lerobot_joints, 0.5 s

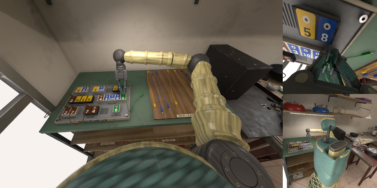R joints 93 42 90 106 122 95 84, 617 -92 60, -48 16 -87, -31 -95 0, 11. Torso joints 499. Base. Head -22 46. Camera 125 -31 528, 64 -26 -72, -38 -93 0
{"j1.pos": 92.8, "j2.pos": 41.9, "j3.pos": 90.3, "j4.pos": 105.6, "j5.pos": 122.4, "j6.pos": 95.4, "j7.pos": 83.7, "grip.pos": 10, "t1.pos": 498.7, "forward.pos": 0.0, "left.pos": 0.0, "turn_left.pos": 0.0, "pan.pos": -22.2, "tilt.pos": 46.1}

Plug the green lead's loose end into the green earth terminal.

{"j1.pos": 93.1, "j2.pos": 41.8, "j3.pos": 90.3, "j4.pos": 105.3, "j5.pos": 122.7, "j6.pos": 95.7, "j7.pos": 83.6, "grip.pos": 20, "t1.pos": 499.0, "forward.pos": 0.1, "left.pos": 0.0, "turn_left.pos": 0.0, "pan.pos": -22.0, "tilt.pos": 46.1}
